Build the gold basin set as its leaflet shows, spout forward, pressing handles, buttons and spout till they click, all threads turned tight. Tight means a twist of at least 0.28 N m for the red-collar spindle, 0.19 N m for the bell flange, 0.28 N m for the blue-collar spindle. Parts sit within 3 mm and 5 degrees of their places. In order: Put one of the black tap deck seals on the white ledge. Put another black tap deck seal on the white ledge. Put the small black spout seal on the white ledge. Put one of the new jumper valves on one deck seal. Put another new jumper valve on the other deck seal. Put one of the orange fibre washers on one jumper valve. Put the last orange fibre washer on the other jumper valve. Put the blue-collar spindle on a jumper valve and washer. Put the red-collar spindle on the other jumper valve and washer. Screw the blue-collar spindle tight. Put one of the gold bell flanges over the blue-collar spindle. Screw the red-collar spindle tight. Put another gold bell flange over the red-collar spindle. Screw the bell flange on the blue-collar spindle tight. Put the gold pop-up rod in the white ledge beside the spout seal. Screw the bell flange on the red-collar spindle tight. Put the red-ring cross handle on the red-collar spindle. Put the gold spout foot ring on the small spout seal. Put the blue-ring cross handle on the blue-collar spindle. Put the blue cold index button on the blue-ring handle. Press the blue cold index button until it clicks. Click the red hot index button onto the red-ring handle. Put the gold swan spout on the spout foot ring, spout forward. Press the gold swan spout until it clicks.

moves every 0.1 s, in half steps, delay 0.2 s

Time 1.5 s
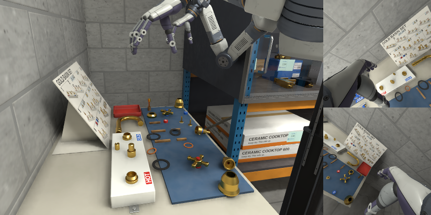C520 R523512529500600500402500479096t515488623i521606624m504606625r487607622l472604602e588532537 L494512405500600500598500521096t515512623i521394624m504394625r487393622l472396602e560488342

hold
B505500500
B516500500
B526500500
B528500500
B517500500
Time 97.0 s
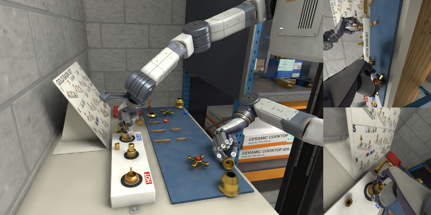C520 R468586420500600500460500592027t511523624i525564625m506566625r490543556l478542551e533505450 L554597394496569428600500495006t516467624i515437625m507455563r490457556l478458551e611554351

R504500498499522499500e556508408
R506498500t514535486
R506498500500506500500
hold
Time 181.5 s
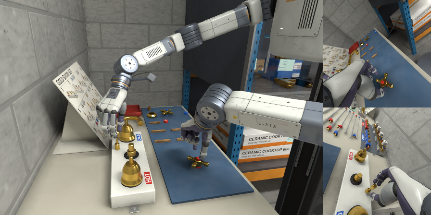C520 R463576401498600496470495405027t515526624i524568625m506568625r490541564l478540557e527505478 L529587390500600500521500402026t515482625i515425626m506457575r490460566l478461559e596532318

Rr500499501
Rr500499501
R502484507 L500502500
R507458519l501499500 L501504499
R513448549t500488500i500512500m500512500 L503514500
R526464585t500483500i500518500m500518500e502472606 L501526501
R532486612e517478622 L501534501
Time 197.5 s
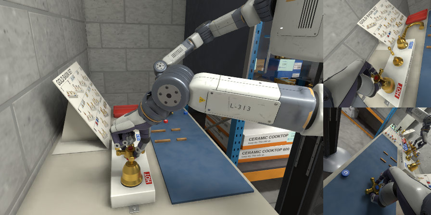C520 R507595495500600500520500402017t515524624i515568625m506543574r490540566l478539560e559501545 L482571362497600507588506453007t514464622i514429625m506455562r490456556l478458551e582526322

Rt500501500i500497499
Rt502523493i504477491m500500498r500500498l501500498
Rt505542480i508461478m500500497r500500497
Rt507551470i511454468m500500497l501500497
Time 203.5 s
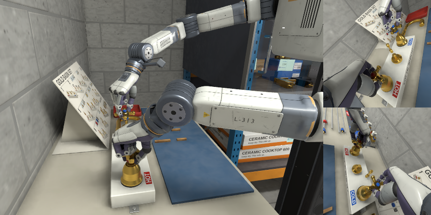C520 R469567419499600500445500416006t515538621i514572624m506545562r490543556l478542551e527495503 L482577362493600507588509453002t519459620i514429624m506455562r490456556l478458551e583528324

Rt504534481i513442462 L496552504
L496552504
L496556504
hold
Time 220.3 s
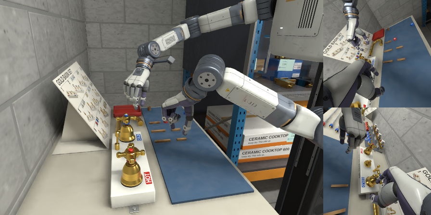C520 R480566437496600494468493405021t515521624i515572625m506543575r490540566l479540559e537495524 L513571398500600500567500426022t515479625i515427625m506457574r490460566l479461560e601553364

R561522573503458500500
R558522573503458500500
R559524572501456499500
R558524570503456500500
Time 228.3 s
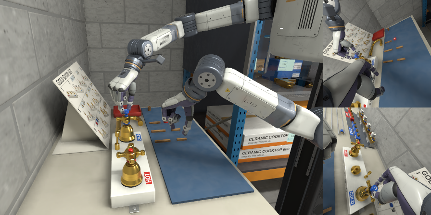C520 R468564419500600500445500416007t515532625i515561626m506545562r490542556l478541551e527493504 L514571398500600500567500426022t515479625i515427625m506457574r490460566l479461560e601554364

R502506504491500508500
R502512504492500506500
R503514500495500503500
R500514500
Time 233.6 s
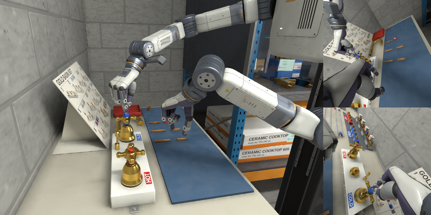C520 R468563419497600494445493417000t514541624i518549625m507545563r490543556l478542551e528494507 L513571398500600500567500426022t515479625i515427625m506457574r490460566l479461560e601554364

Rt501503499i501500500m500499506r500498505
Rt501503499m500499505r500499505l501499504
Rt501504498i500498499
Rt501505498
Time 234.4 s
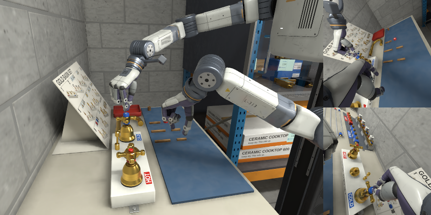C520 R469563419496600494445493417000t514539624i517550625m507543571r490541564l479539558e528494507 L514571398500600500567500426022t515479625i515427625m506457574r490460566l479461560e601553364

R499492516500504500500m500501498r500500498l500501499
R499484537501512499500m500500497l500501498
R499486564501520499500t501504499i500499499m500500498
R500496584500526497500t501503499m500499500l501500500e523486558
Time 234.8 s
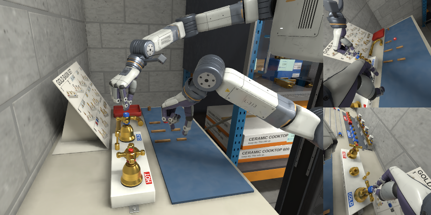C520 R468562421496600494444493418000t514540624i518550625m507544571r490541563l479540557e528494508 L513572398500600500567500426022t515479625i515427625m506457574r490460566l479461560e601553364

R498506595501534496500i499500500m500500501r500500501l500500501e529490561
R498510595501538496500t500502499i499501500m500500502r500500502e532494558
R498514595501540496500t501504499i500501500m500500502l500500502e533494556
R499516594501540496500t501505498i501498499m500500501r499500500l501500500
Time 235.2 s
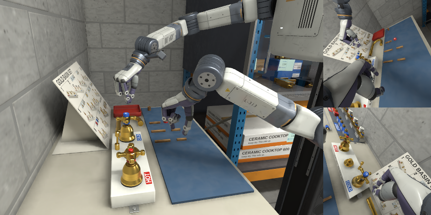C520 R468561437498600496429495430000t514539624i517550625m507543570r490541562l479540557e532491519 L513571398500600500567500426022t515479625i515427625m506457574r490460566l479461560e601553364

R498518595501542496500t501504499i501500500m500500499r500500499l500500499
R498518592501542496500i500501500m500500499l500500499
R498524592503540497500
R499526588503536497500m500500501r500500501l500500501
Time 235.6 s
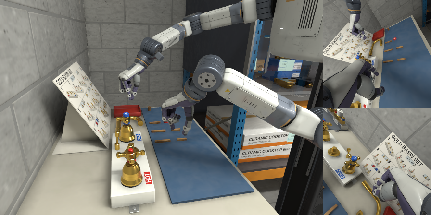C520 R467565458499600497410498456000t514539624i518550625m507543571r490541563l478540557e540491531 L513571398500600500567500426022t515479625i515427625m506457574r490460566l479461560e601553364

R498528574503530497500t501503499
R499528558501526496500
R499520534501516499500
hold
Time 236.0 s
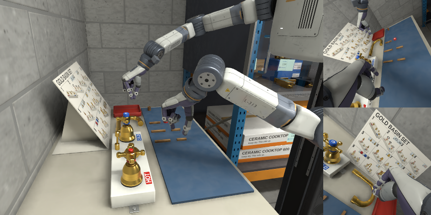C520 R467569472501600498403500475000t514539624i518550625m507543571r490541563l478540557e544493536 L514571398500600500567500426022t515479625i515427625m506457574r490460566l479461560e601553364

R500502500
hold
Rl501500500
hold
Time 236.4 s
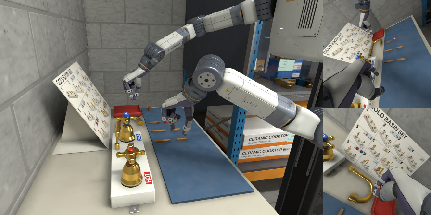C520 R467571475501600498402501479000t514538624i518549625m507543572r490541564l478540558e546494537 L513571398500600500567500426022t515479625i515427625m506457574r490460566l479461560e601553364

hold
Ri501501500
R500500500t500499500i500507502m500500502
Rt499481503i498532504m499505517r499499506l500499502
Rt500450498i499559497m497532539r498512535l501500520
Rt500433486i503572482m497565539r496550550l497522544
Rt500447483i505551481m499577519r498586533l492566538
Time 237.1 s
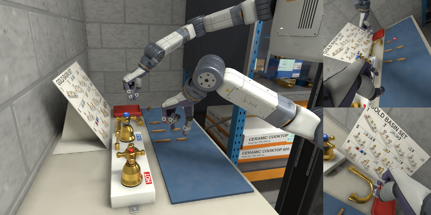C520 R467571475501600498402501479013t514529626i517568629m506545582r490540567l479539559e546494536 L513571398500600500567500426022t515479625i515427625m506457574r490460566l479461560e601553364

Rt499469484i504528483r499573509l489584506
Rt501488491l494559486
Rt500495495i500504494m500510495r501513494l499523484
Rt499498497i500503496r500508495l500507492
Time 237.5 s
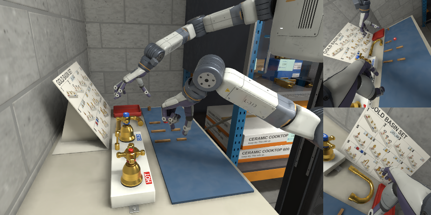C520 R467571475501600498402501479096t513466610i521628612m504623612r487620610l470610597e546494537 L513571398500600500567500426022t515479625i515427625m506457574r490460566l479461560e601553364

R500500503t501503502i500492506m500497504r500499503l502500500
R494500524t501504504m500496504r500497503l501500500
R489500552t502505504i500492506m500496504r500496504e512486516
R487500569t500505504m500496503r500497503l500500501e512480519
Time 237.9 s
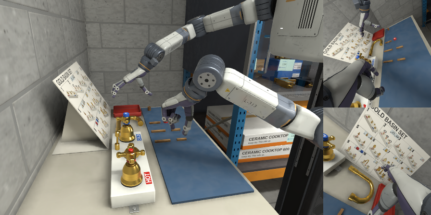C520 R467571476501600498402501479096t514465608i521627611m504627611r487627608l470621587e546494537 L513571398500600500567500426022t515479625i515427625m506457574r490460566l479461560e601553364

R488500567t500505503e515486519
R493500544t500502501i500499500m500499500l501497503
Rt500503501i500497501m500499500
Rt500501500i500499500m500501500
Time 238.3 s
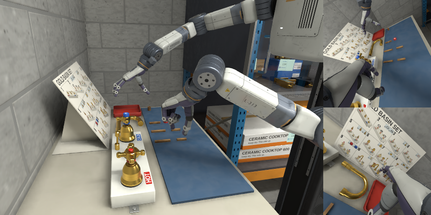C520 R465571486501600498402501479096t515470613i521622614m504623615r488623611l471621588e548491540 L513571398500600500567500426022t515479625i515427625m506457574r490460566l479461560e601553364

Rt500503502i500498501m500499501
Rt500507504i500496502m500497501
R498508493t500511505i500493503m500496501 L503500484e503500481
R499522477t500510505m500496502 L509500454e508496440
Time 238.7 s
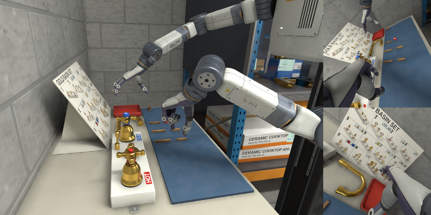C520 R464571489501600498402501479096t515472614i521620615m504623615r488623612l471618591e549491541 L513572398500600500567500426022t515479625i515427625m506457574r490460566l479461560e601553364

R499542459t500494497i500505498m500502500 L515500417e517490400
R498556442 L521500390e525486394
R496564435 L523502378
R495566434 L524502377
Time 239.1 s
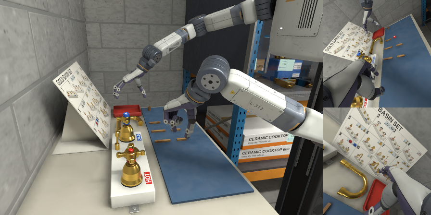C520 R464577484501600498402501479096t515478617i521617616m504620616r488623612l471618591e546495536 L516571388500600499567500426022t515479625i515427625m506457574r490460566l479461560e604552349

R498562442i500501499 L524500387
R499552450 L520500403
R498536466 L516500428
R499516483 L506500463
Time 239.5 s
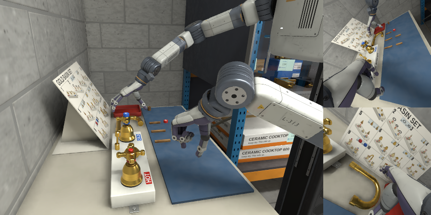C520 R464588472501600498402501479096t515473614i521621615m504622615r488623612l471618591e542502528 L520572367500600500567500426022t515479625i515427625m506457574r490460566l479461560e610550338

L502500489
hold
hold
R500500500
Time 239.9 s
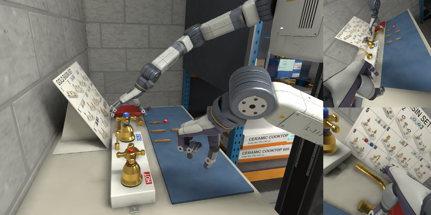C520 R463592468501600498402501479096t515472614i521621614m504622615r488623612l471618591e541505524 L522572357500600500567500426022t515479625i515427625m506457574r490460566l479461560e613548333

hold
L500500500
L503498503
R500500500 L503498503
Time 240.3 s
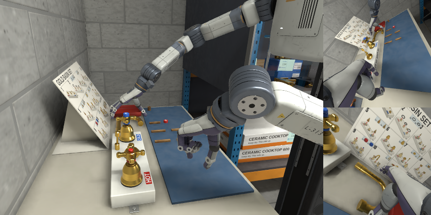C520 R463593468501600498402501479096t515472614i521621614m504622615r488623612l471618591e541505524 L522572357500600500567500426022t515479625i515427625m506457574r490460566l479461560e613548333

hold
hold
R501484514
R502466531
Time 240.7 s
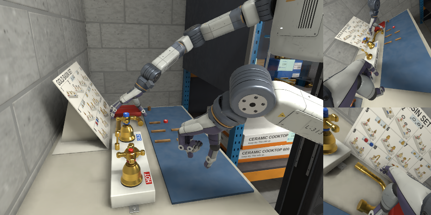C520 R463593468501600498402501479096t515472614i521621614m504622615r488623612l471618591e541506524 L523571358500600500567500426022t515479625i515427625m506457574r490460566l479461560e613548333

R501446552e514456545
R503438562
R504432568
R505436563
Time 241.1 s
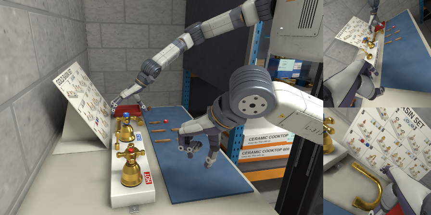C520 R464587473501600498402501479096t515472614i521621614m504622615r488623612l471618591e542501529 L523572358500600500567500426022t515479625i515427625m506457574r490460566l479461560e613548333

R501444552
R501458541
R501476523
hold
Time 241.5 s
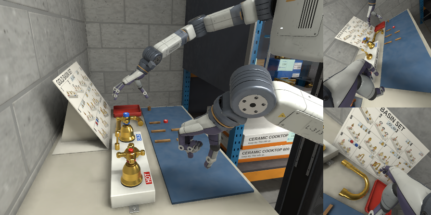C520 R464574486501600498402500479096t515472614i521621614m504622615r488623612l471618591e547493539 L523571358500600500567500426022t515479625i515427625m506457574r490460566l479461560e613548333

hold
hold
R498516485
R498534466
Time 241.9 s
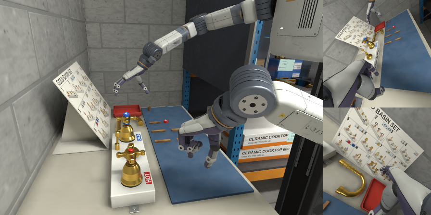C520 R464571488501600498402501479096t515472614i521621614m504622615r488623612l471618591e549491541 L523571358500600500567500426022t515479625i515427625m506457574r490460566l479461560e613548333

R499554448
R495564439
R496566435e469540448
R497564438
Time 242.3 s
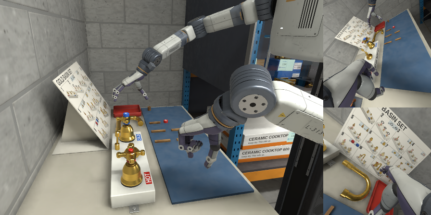C520 R464579481501600498402501479096t515472614i521621614m504622615r488623612l471618591e546495537 L523571358500600500567500426022t515479625i515427625m506457574r490460566l479461560e613548333

R499554448
R499542459
R500524476500502500500
hold
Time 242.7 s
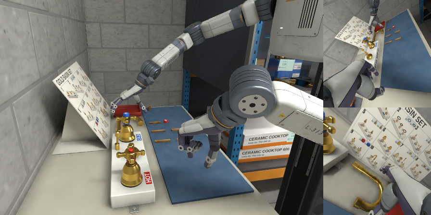C520 R463591469501600498402501479096t515472614i521621614m504622615r488623612l471618591e541504525 L523571358500600500567500426022t515479625i515427625m506457574r490460566l479461560e613548333

hold
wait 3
R499500501
hold
hold
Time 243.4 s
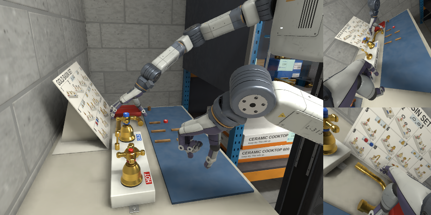C520 R464593468501600498402501480096t515472614i521621614m504622615r488623612l471618591e540505524 L523571358500600500567500426022t515479625i515427625m506457574r490460566l479461560e613548333

hold
R501484517
R502466534
R503446554
R505438561
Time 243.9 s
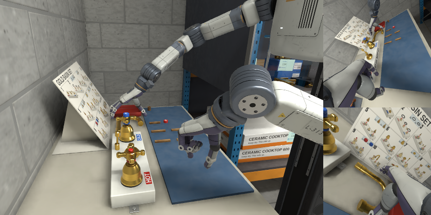C520 R464592469501600498402501480096t515472614i521621614m504622615r488623612l471618591e541505525 L523571358500600500567500426022t515479625i515427625m506457574r490460566l479461560e613548333

R505434566
R503434562e525454547
R501446552e519456536
R501456541e516466527
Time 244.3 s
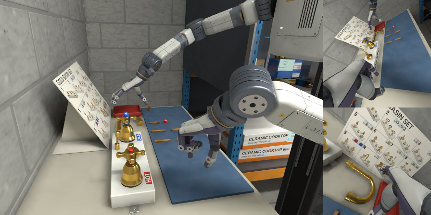C520 R464579482501600498402501480096t515472614i521621614m504622615r488623612l471618591e546495537 L523571358500600500567500426022t515479625i515427625m506457574r490460566l479461560e613548333

R501476523e511486515
hold
hold
hold
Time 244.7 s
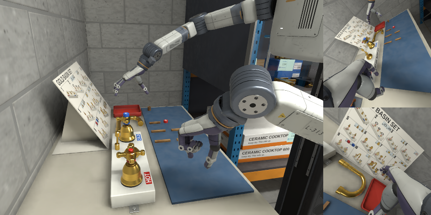C520 R464571489501600498402501480096t515472614i521621614m504622615r488623612l471618591e549490541 L523571358500600500567500426022t515479625i515427625m506457574r490460566l479461560e613548333

hold
R499518483
R498536466
R499554448
R494560441
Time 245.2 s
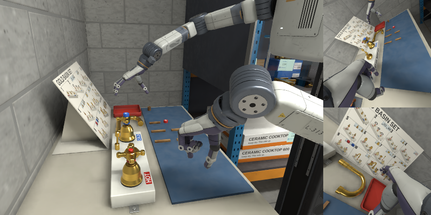C520 R464572488501600498402501480096t515472614i521621614m504622615r488623612l471618591e548491540 L523571358500600500567500426022t515479625i515427625m506457574r490460566l479461560e613548333

R496566435
R495564437
R497554446
R499542459
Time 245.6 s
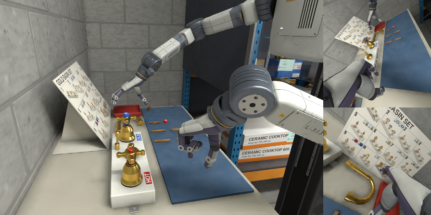C520 R464584477502600498402501480096t515472614i521621614m504622615r488623612l471618591e543499532 L523571358500600500567500426022t515479625i515427625m506457574r490460566l479461560e613548333

R500524479
R500508492
hold
hold
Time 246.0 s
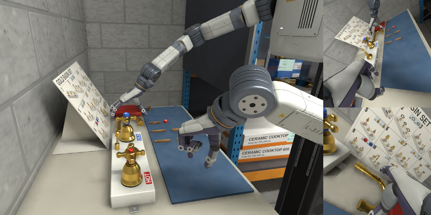C520 R464592468502600499402501480096t515472614i521621614m504622615r488623612l471618591e541505524 L523571358500600500567500426022t515479625i515427625m506457574r490460566l479461560e613548333

hold
R501484517e501482514
R502466534
R501446552
R505438561
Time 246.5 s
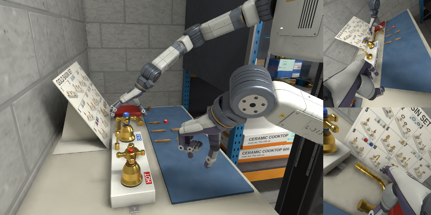C520 R464592469502600498402501480096t515472614i521621614m504622615r488623612l471618591e541505525 L523571358500600500567500426022t515479625i515427625m506457574r490460566l479461560e613548333

R504432565
R505436563
R501444552
R501458541
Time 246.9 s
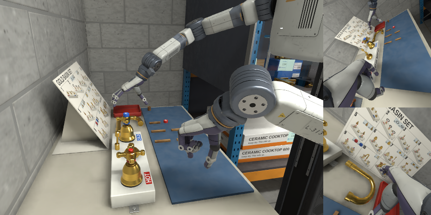C520 R464580480501600498402501480096t515472614i521621614m504622615r488623612l471618591e545496535 L523571358500600500567500426022t515479625i515427625m506457574r490460566l479461560e613548333

R501476523
hold
hold
hold
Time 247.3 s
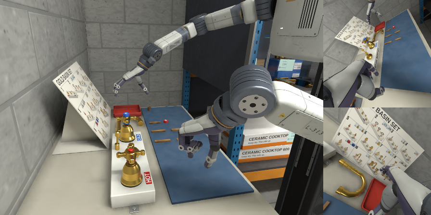C520 R464571489501600498402501480096t515472614i521621614m504622615r488623612l471618591e549491541 L523571358500600500567500426022t515479625i515427625m506457574r490460566l479461560e613548333

hold
R498516485
R497534468
R497554446e474530463
R497562441e472536456
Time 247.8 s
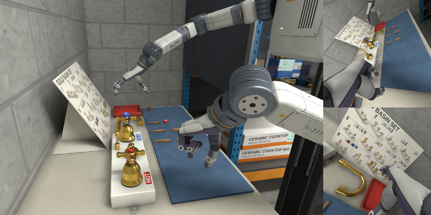C520 R464573487501600498402501480096t515472614i521621614m504622615r488623612l471618591e547493539 L523571358500600500567500426022t515479625i515427625m506457574r490460566l479461560e613548333

R496566435e470538449
R497566438
R497554446
R499542459
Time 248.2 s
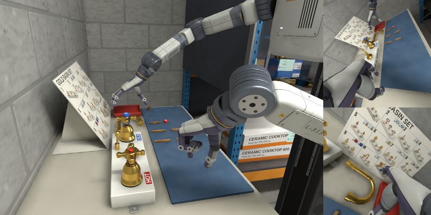C520 R464585475502600498402501480096t515472614i521621614m504622615r488623612l471618591e542500529 L523571358500600500567500426022t515479625i515427625m506457574r490460566l479461560e613548333

R499522477
hold
hold
hold
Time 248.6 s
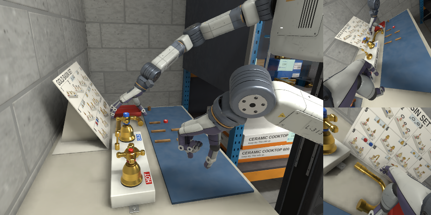C520 R463593468502600499402501480096t515472614i521621614m504622615r488623612l471618591e540505524 L523571358500600500567500426022t515479625i515427625m506457574r490460566l479461560e613548333

R501484514
R500466533
R501446552
R503438562
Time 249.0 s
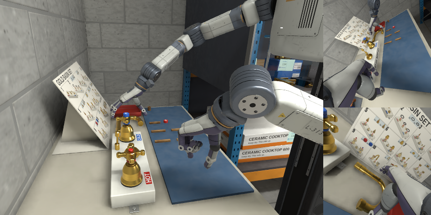C520 R464591470501600498402501480096t515472614i521621614m504622615r488623612l471618591e541504525 L523571358500600500567500426022t515479625i515427625m506457574r490460566l479461560e613548333

R505434566
R504434565
R503446554
R502458540e514466526
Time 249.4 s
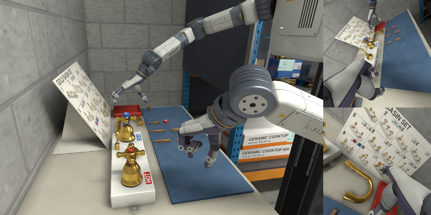C520 R464579482501600498402501480096t515472614i521621614m504622615r488623612l471618591e545497534 L523571358500600500567500426022t515479625i515427625m506457574r490460566l479461560e613548333

R501476523e508478515
hold
hold
hold
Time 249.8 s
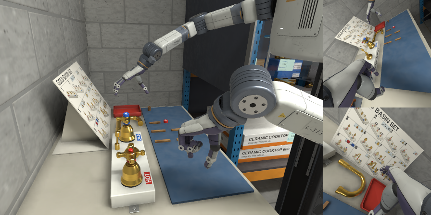C520 R464571489501600498402501480096t515472614i521621614m504622615r488623612l471618591e548490541 L523571358500600500567500426022t515479625i515427625m506457574r490460566l479461560e613548333

R499516483
R498534466
R497554446
R495562442
R496566435
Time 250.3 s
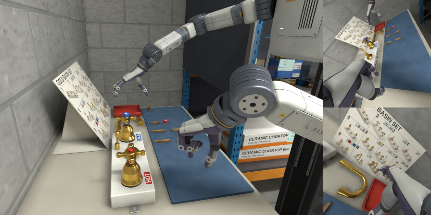C520 R464574486501600498402501480096t515472614i521621614m504622615r488623612l471618591e547492539 L523571358500600500567500426022t515479625i515427625m506457574r490460566l479461560e613548333

R498566436
R498556445
R499542459
R499522477
